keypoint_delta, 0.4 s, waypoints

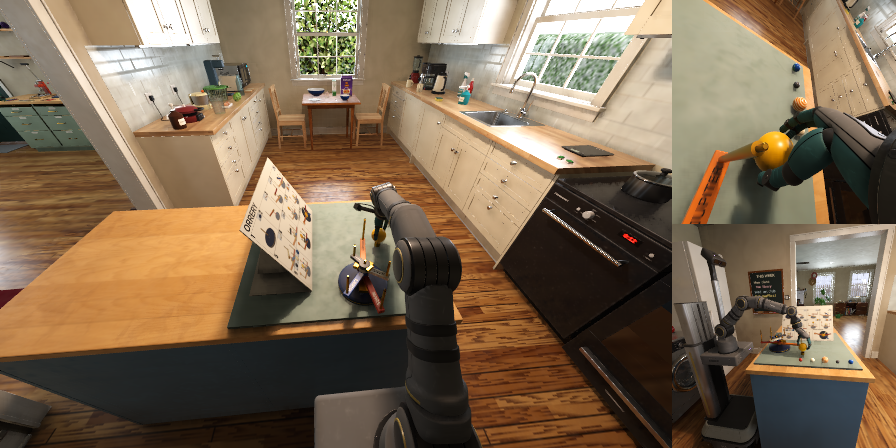R 158 544 612, -8 99 -15, 47 17 86, 60, tips 13 3 104, 20 76 105, 6 76 105. Base. Head -5 39. Camera 1478, 0 63 77, 100 0 0

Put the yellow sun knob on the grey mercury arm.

R499505500504502508497499494t500506500i500493500m500495500 B500500500 E500500
